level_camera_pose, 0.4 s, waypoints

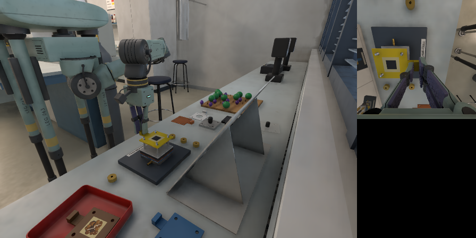R -127 279 537, 0 100 0, -82 0 57, 11. Base. Camera 386, 0 42 91, 100 1 0
R468570384500600500418500557011 B500500500

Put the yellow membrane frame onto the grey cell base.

R468572384500600500418500557000
